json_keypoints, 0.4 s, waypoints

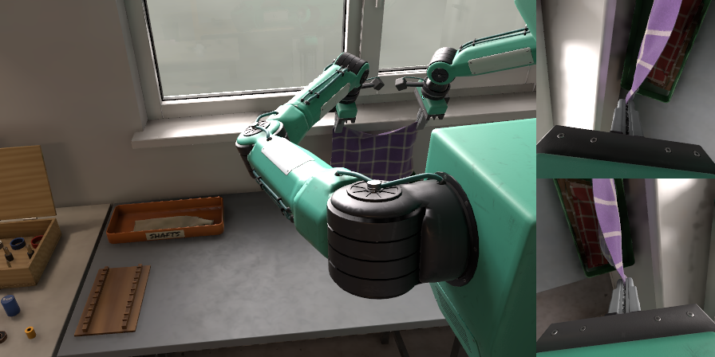R 779 -153 275, 38 0 -93, 93 -5 38, 2. L 809 78 277, 38 1 -92, -92 4 -38, 2. Base. Camera -316 417 829, 85 -10 -52, -14 -99 -4
{"right": {"points": [734.2, -153.8, 385.8, 769.2, -152.8, 270.5, 789.5, -153.9, 278.7]}, "left": {"points": [763.2, 77.6, 387.7, 799.2, 78.7, 272.6, 819.4, 77.7, 281.0]}, "base": [0.0, 0.0, 0.000]}

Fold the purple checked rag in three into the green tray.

{"right": {"points": [712.1, -152.5, 378.2, 748.4, -152.0, 263.4, 767.3, -152.9, 271.2]}, "left": {"points": [737.1, 79.2, 381.1, 773.7, 80.0, 266.3, 792.5, 79.1, 274.1]}, "base": [0.2, -0.1, -0.001]}
